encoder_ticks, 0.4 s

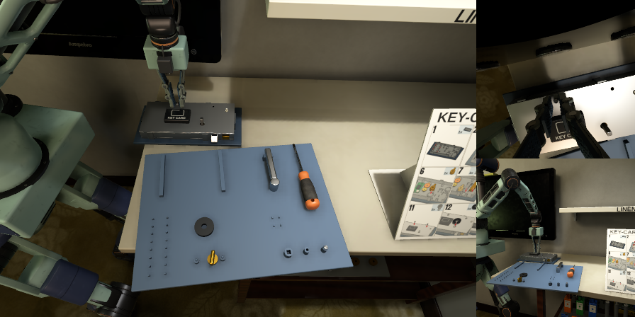R joints -7 46 65 121 -56 52 5, 248 346 59, 0 0 -100, 98 17 0, 15. Torso joints 308. Base. Camera 506 -229 613, -7 59 -81, 99 16 3
1971,2572,2782,3423,1407,2634,2107,15,308,0,0,2048

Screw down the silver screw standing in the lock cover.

2019,2657,2870,3429,1319,2715,1573,15,308,0,0,2048
